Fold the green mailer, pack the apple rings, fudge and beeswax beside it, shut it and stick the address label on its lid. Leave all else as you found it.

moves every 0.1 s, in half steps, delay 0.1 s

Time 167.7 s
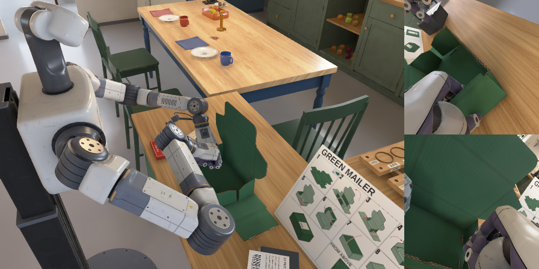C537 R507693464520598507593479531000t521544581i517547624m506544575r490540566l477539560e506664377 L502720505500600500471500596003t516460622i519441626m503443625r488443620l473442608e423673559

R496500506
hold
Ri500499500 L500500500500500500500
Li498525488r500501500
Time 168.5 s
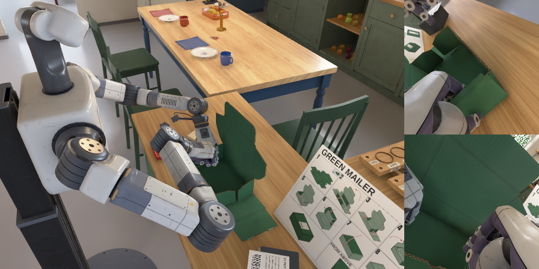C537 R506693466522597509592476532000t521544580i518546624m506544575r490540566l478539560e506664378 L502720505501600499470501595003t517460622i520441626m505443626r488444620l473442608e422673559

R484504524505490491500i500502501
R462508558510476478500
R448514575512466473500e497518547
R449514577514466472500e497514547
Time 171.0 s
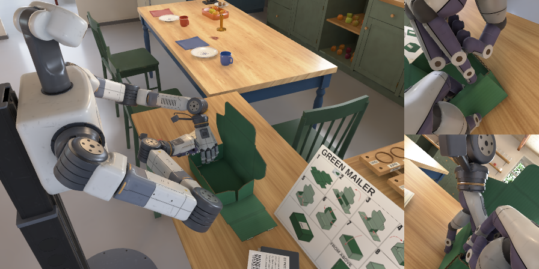C537 R492705498541586530570449550000t521544580i517549625m506544575r490540566l478539560e500675400 L502720505501600500470501595003t516460622i520442626m505443626r488444620l473442608e422673559

R503530501i500497499
R505530502
Ri500495498
hold
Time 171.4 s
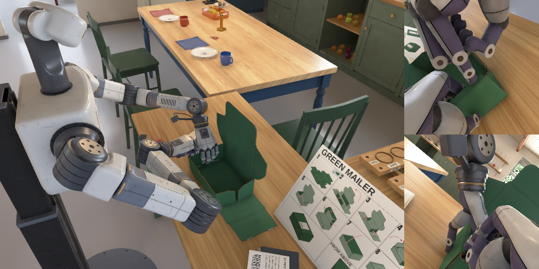C537 R491705498542585531569448550000t521544580i517551625m506544575r490540566l478539560e500675400 L502720505501600500470501595003t516460622i520441626m505443626r488444620l473442608e422673558

Ri501494498 Li499526487m500511494r500500501
Ri500497499
Ri500496499
Ri501494498 Li498525488m500511495r500504498
R507532501
R507534501i501492497 L500510500
R505536502i501492497 L500512500
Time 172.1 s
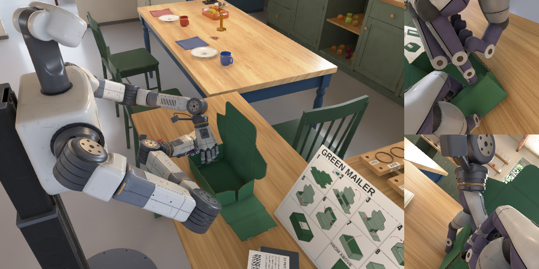C537 R491705498542585531569448550000t521544580i517550625m506544575r490540566l478539560e500675400 L502720505501600500470501595003t516460622i522442626m503443625r488445621l473442608e422673558

R505540502e498502501 Lm501510495r500502500
hold
R507540501
R507540501
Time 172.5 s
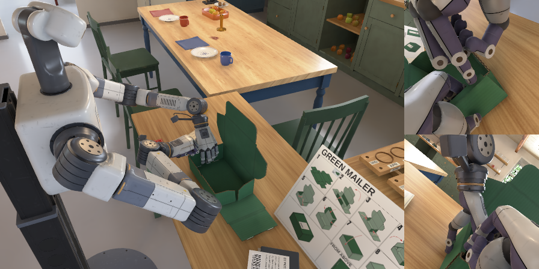C537 R491705498542585532569447549000t521544580i517551626m506544575r490540566l478539560e500675400 L502720505501600500470501595003t516460622i522442626m503443625r487445621l473442608e422673558

hold
hold
Ri501491497 Lt498474487i498521490m502508496
Ri502490497 L500508500t496480491i498518492m501506497r500501500
Ri502489496 L500506500t495484494i498516494
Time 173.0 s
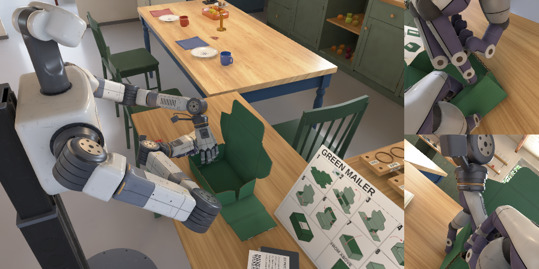C537 R491705498542585532569447549000t521544580i517551626m506544575r490540566l478539560e500675400 L502720504501600500470501595003t516460622i523442626m504443626r487445621l473442608e422673558

Ri502488496 Lt495487495i498514495m500505498l500499501
Ri502487495 L503504501t496489496i499513495m501504498
Lt496490496i499512495
Lt496491497i499511496r501500500l500501500
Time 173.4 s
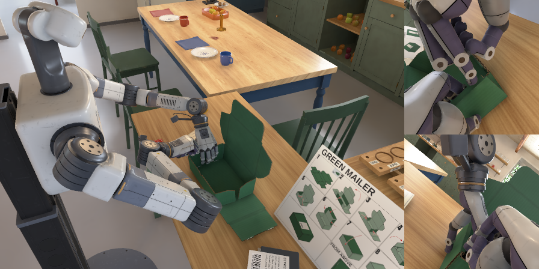C537 R492705498542585532569447549000t521544580i517549625m506544575r490540566l478539560e500675400 L502720504501600500470500595005t515462623i522442626m504443626r487445622l473441609e423673558

Ri502489496 Lt497491497m500503499
Lt498492497i499510497r500501499
Lm500502499l500501500
Lt499493498i499508497m500502499r500501500
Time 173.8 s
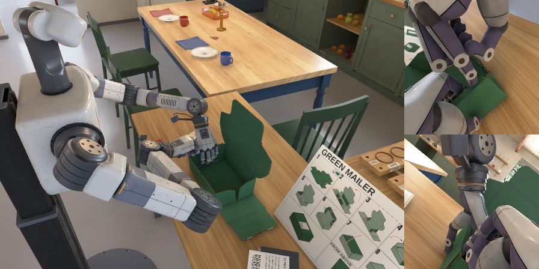C537 R492705498542585532569447549000t521544580i517549625m506544575r490540566l478539560e500674400 L502720504501600500470500595005t514463623i522442626m504443626r488445621l473442609e423673558

Lt499497499i499504499m500501500
Lt500501500i500499500m500499500r500499500l500499500
Lt500502500i501497500m500497500r500497500l500496500
Lt500504500i501495500m500495500r500494500l500494500
Lt500514500i500487499m500486500r500484500l500488500
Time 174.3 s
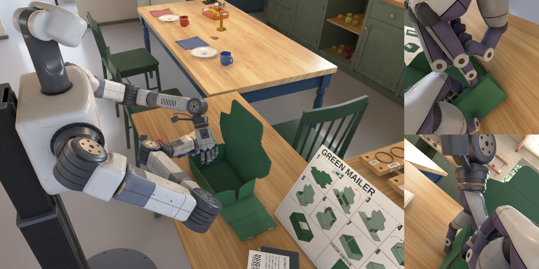C537 R492705498542585532569447549000t521544580i517548625m506544575r490540566l478539560e500675400 L502720504501600500470500596010t514465623i522440626m504441626r488443621l473440609e423673558

Lt500518501i499483500m500486500r500481500l498483500
Lt501514501i499487500m500486500r500485500l499486500
Li499494500l500491500
hold
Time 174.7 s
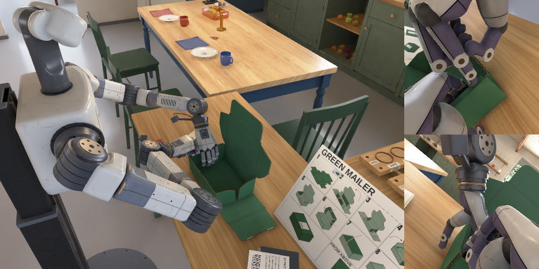C537 R492705498542585532569447549000t521544580i517548625m506544575r490540566l478539560e500675400 L502720504501600500470500596043t515482624i521423626m504425626r488424621l471423610e423673558

Lr500499500
Ri502489495
hold
hold
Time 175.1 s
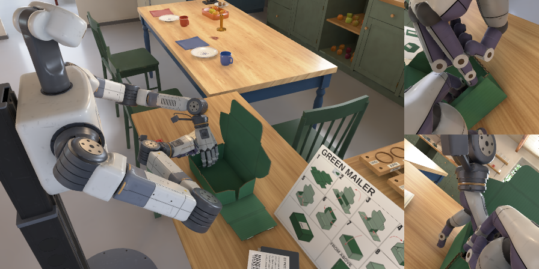C537 R492705498542585532569447549000t521544580i517550625m506544575r490540566l478539560e500675400 L502720504501600500470500596045t515483624i521423626m503423626r488423621l472421610e423673558

L503504503
Ri503485494
hold
Ri503484493 L502506505
Ri503486494 L503506507
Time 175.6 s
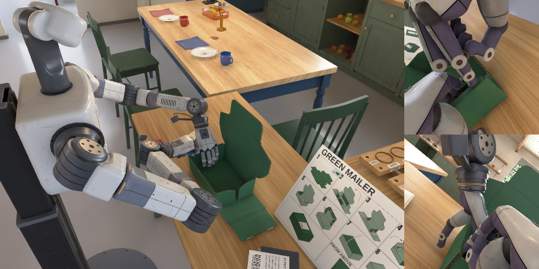C537 R492705498542585532569447549000t521544580i517549625m506544575r490540566l478539560e500675400 L502720504501600500470500596045t515483624i521423626m503423626r488423621l472421610e422673558

hold
hold
hold
R504516498i503486494
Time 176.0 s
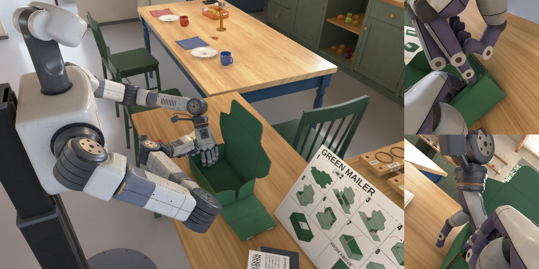C537 R492705498542585532569447549000t521544580i517549625m506544575r490540566l478539560e500675400 L502721505501600500470500596045t515483624i521423626m503423626r488423621l472421610e422673558

R503494497
R508474483495496502500i503485494
R513460464496490502500e527466458
R527460442495478502500i500501501e539442415
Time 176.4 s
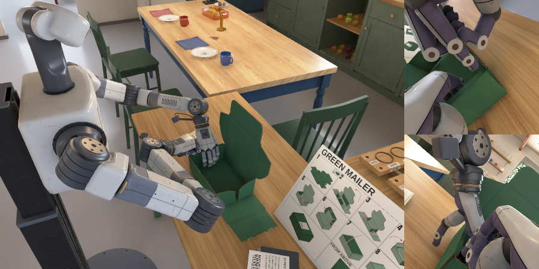C537 R493701495540587530568450553000t521543580i519540622m506544575r490540566l478539560e503671396 L502721505500600499470501596045t515483624i521423626m503423626r488423621l472421610e422673559

R538472431491464504500i499503501e541420379
R546484434487456506500i500503501e533406370
R547492447485452506500i500502501e521400384 L502502499
R545496454483450505500e511400399
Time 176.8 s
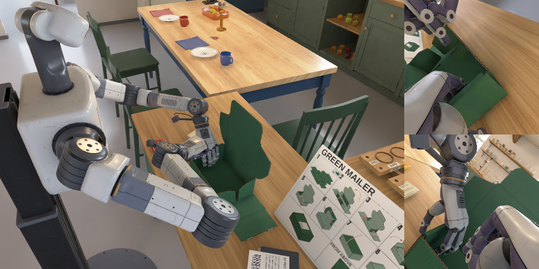C537 R501697482528590532552457574000t521543580i518544623m506544575r490540566l478539560e509654372 L502721505500600500470501596045t515483624i521423626m503423626r488423621l472421610e422673559

R545496454483448505500i499502501e504394415
R546496456484450507500i499502501
R546496456484450507500i499502501
R541496460485452506500i500502501
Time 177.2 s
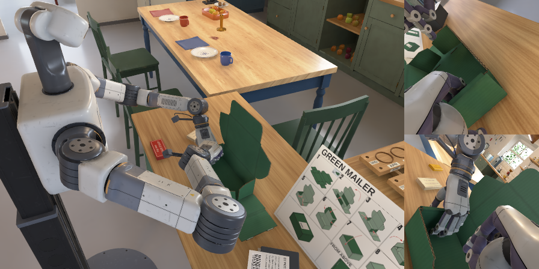C537 R510697472514595528523469592000t521544580i517547624m506544575r490540566l478539560e510632358 L502721505500600500470500596045t515483624i521423626m503423626r488423621l472421610e422673558

R538496466487456506500
R532496473489466505500
R525496483493478503500
R519496488495486502500
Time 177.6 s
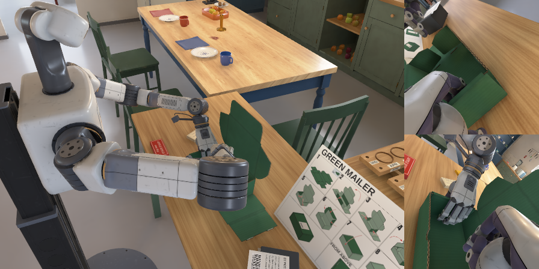C537 R516696466504597524500476597000t521544580i518548625m506544575r490540566l478539560e512606366 L502721505500600500470501596045t515483624i521423626m503423626r488423621l472421610e423673558

R515498489496488500500e498448536
R510498489496488500500e498468525
R509500490495488502500e498486512
R510502489493488503500e500494504
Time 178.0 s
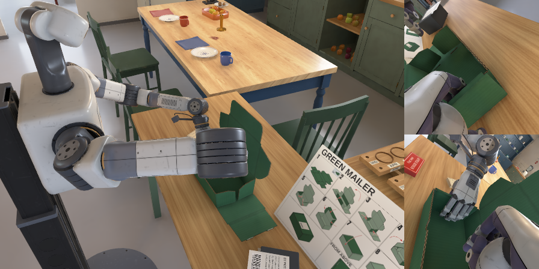C537 R518695464502598521492479597000t521544580i518548625m506544575r490540566l478539560e511598371 L502721505500600500470500596045t515483624i521423626m503423626r488423621l472421610e423673558

R512502488495488502500e500494504
R515500485495482502500e501496506
R523498479492472501500e501498508
R525500476490474502500e502500510
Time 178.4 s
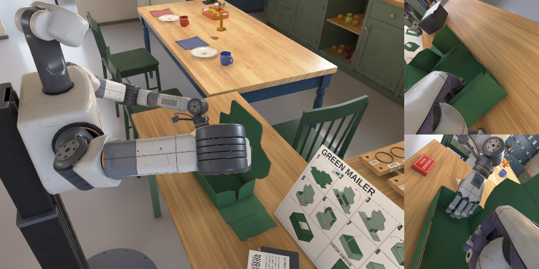C537 R522695460498599517479483596000t521544580i518548625m506544575r490540566l478539560e511598372 L502721505500600500470501596045t515483624i521423626m503423626r488423621l472421610e423673558

R513500485495486502500e501498508
Re502502504
hold
hold
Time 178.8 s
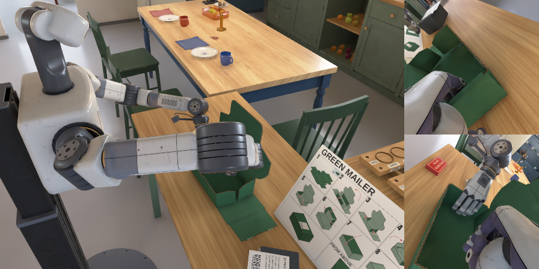C537 R523695458496599514473485595000t521544580i518548625m506544575r490540566l478539560e511598373 L502721505500600500470501596045t515483624i521423626m503423626r488423621l472421610e422673558

hold
Rt499500507i498509502
Rt498491529i498521504
Rt495467542i497542502l501500500
Rt495449534i499548497
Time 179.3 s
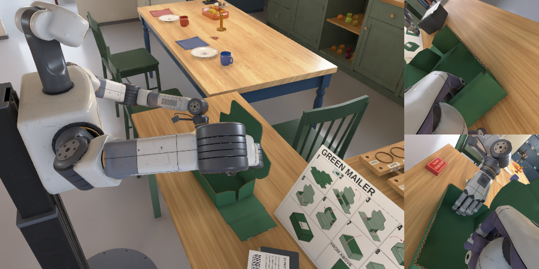C537 R523695458496599514473485595000t520541599i516562628m506544575r490540566l478539560e511598373 L502721505500600500470501596045t515483624i521423626m503423626r488423621l472421610e422673558

Rt497455515
Rt499473500i501518496
Rt499489498
hold
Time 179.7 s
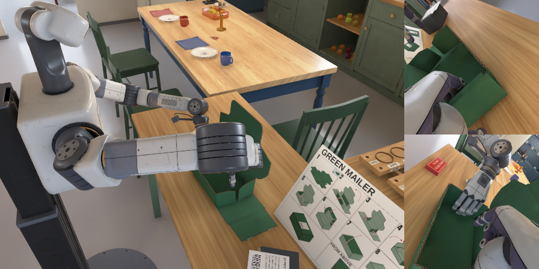C537 R523695458496599514473485595068t516491624i515605624m506544575r490540566l478539560e511598373 L502721505500600500470501596045t515483624i521423626m503423626r488423621l472421610e422673558

Rt499500500i500499500
R499500494502508495500t500511501i499488502e496508476 L500482500
R495500485507518486500t500515501 L500456500
R493500475514528481500t501513498i500485496 L500432500
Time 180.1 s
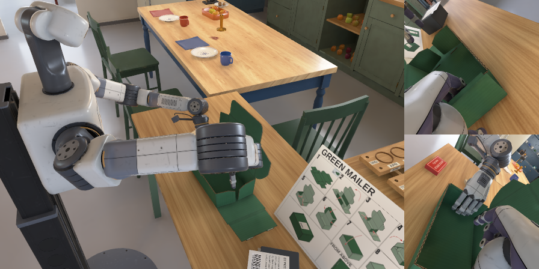C537 R523695458499599515476485596061t515495624i515599625m506544575r490540566l478539560e510599368 L502719505500600499470501596045t515483624i521423626m503423626r488423621l472421610e423672559

R492500471516530478500t500510492i500488491 L499424498
R492500473516532478500t501512485i501487483 L503426492500498500500
R491502475515532478500t501510485i501491486 L511434484500496500500
R499504472508528479500t500505491i500497492 L519456468501490502500
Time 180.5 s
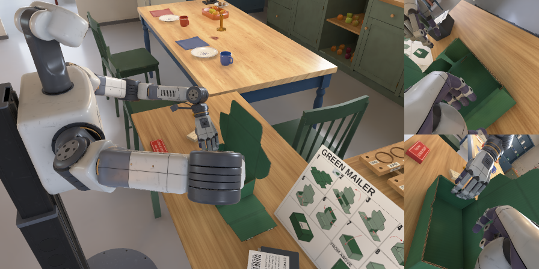C537 R522695453518595524494477597035t516512614i515580612m506544575r490540566l478539560e506605353 L503704504501600500469501595045t515483624i521423626m503423626r488423621l472421610e426667561

R511504465498522479500t500503497i500500501 L527480451501486502500
R523504462484514483500t500508498i501494500m500500497r500500498l501501498e490486487 L531502445501484502500
R530504465476506489500t500502500i501497499m500500499r500500499l501501500e495478498 L528514453500486500500
R534506468469498494500t500505499i501493496m500500498r500500498l501501498e500478509 L523524462500490500500
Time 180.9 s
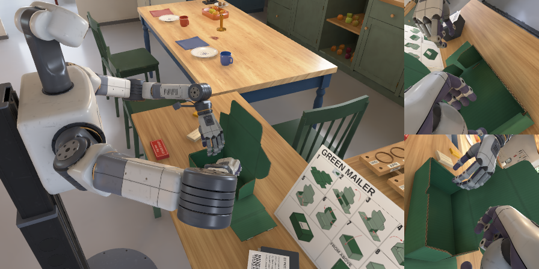C537 R525696445533593516505481598025t516519607i516575609m506544573r490540565l479539559e503604349 L508701495500600500461499592045t515483624i521423626m503423626r488423621l472421610e432668556

R536506467465496495500t500497499i500503499m500500502r500500501l500500501e503474516 L514540477500494500500
R536506467463496496500e504476520 L505556491
R539506464463496494500i499504501e507476525 L500568500
R540508461461494495500e508476529 L498570501
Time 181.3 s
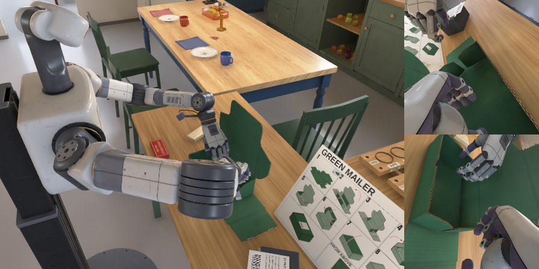C537 R533697437537593495503505600027t516518606i517576607m506544574r490540566l479539559e504600353 L510709491499600500457499590045t515483624i521423626m503423626r488423621l472421610e432673553

R543512457465490500500e508488523 L501562502
R544520457470486506500e508502514 L500554500
R535524465489482514500e503532488 L500544500
R523526477505478522500e497570458 L500540500
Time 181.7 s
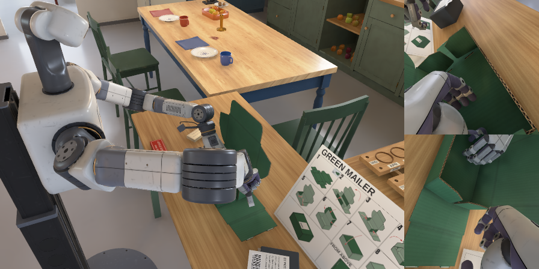C537 R542700428537590476495527596028t516517606i516577607m506544575r490540566l479539560e506600355 L510722491500600500457500590045t515483624i521423626m503423626r488423621l472421610e430676551

R512528484518478527500e490600443 L500526500
R511528486524478529500e487600451 Lm500499500
R516530487524480529500
R516528491523480527500
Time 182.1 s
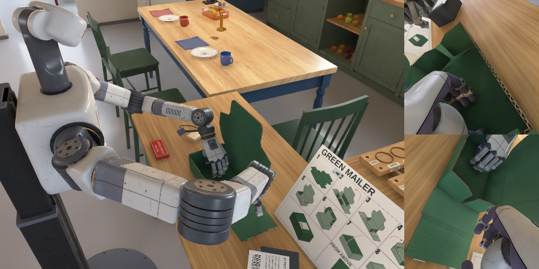C537 R544705425521597493477512596028t516517606i516577607m506544575r490540566l479539560e504619346 L511723490501600500457500590045t515484624i521425625m504424625r488423621l472421610e430677550

R514528492523480527500 Lm501498500
R513530490525480526500 Li499497500
R514530492525480526500
R515528494522480525500
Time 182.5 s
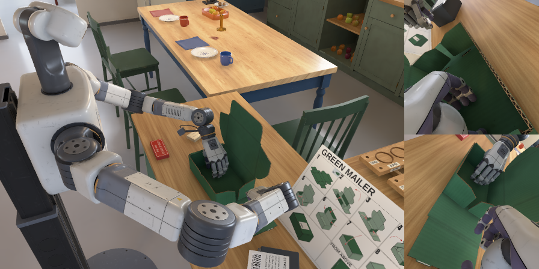C537 R545711423502599511463491593028t516517606i516577607m506544575r490540566l479539560e505631348 L510723490500600500457500590046t515484624i521424625m504423625r488423621l472421610e431677550

R512518497514486518500e507542525 Lt500498500
R506510499 Li500497501m500500501
Li500497501
Li500497501m499500501
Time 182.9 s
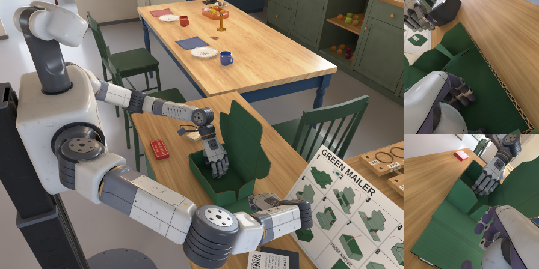C537 R546714423491598519457479588028t516517606i516577607m506544575r490540566l479539560e506637351 L511723490500600500457500590046t515484624i521423625m505423625r488423621l472421610e431677550

hold
Lt499497500
hold
R505502502
hold
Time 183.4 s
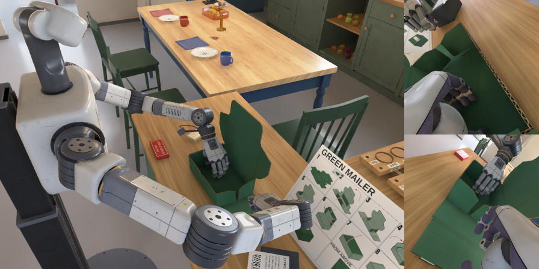C537 R546714423491598519458479588028t516517606i516577607m506544575r490540566l479539560e506637352 L511723490501600500457501590046t515484624i521423625m504423625r488423621l472421610e430677550

hold
Li500499500
Lt499496500
hold
R504512500
R505536498e499530507 Lt499496501
R505556496e492548508
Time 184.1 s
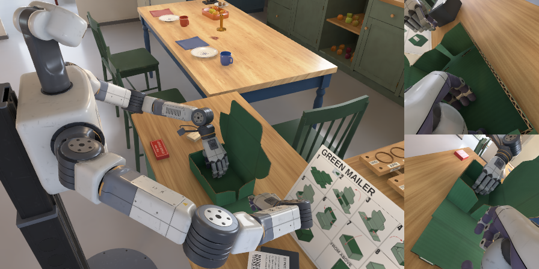C537 R546715423491598519458479588028t516517606i516577607m506544575r490540566l479539560e506639352 L511723490501600500457500590046t515484624i521422625m504423625r488423621l472421610e430677550

R502562499e495550513
R503552503 L499524503i501500501
R503536503
R502520504 Lt499496499
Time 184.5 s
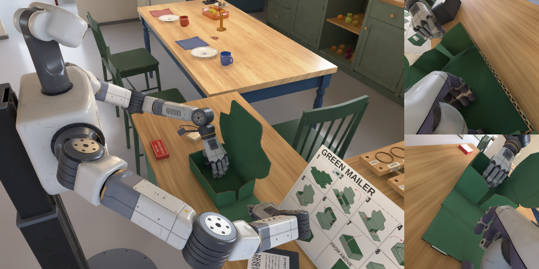C537 R546726423491598519458479588028t516517606i516577607m506544575r490540566l479539560e505647355 L511723490500600501457499590046t515484625i521423626m504423625r488423621l472421610e431677550

R499510507 Lt499496499
R498504510
R498504510
R500500509
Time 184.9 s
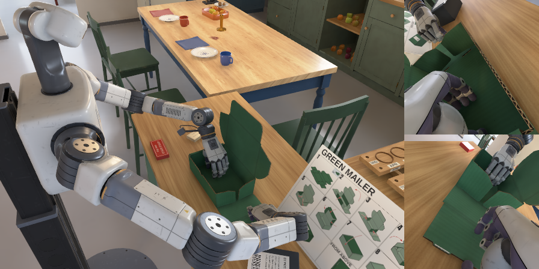C537 R546727424491598519458479588028t516517607i516577607m506544575r490540566l479539560e505647355 L511723490501600500457501590046t515484625i521423626m504423626r488423621l472421610e430677550

R501494506 Lt499495499i500500499
R501482506
R499466507
R501468506 Lt498494499
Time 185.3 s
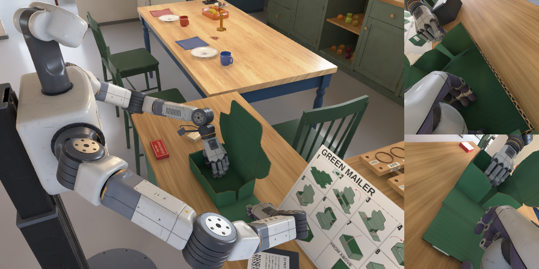C537 R546725424491598519458479588030t516516607i516577607m506544575r490540566l479539560e505645354 L511723490501600500457500590047t515484624i521423625m504423625r488423621l472421610e430677550

R504496498
R508524492t500502499 Lt498494500i500501501
R510534487 Lt499496500i500500501
R509526492t499500500 Lt500494500i500502500m500501500
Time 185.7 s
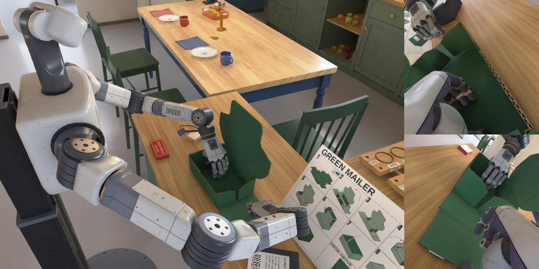C537 R546725423491598519458479588028t516517606i516577607m506544575r490540566l479539560e505647354 L511723490501600500457500590046t515484624i521422625m504423625r488423621l472421610e430677550

R504518498t500499500 Lt500491499i500504499m500502499
R500510509 Lt500492500i500503500m500502500
R497506514e502496504
R496502515e503492503 Lt500493499
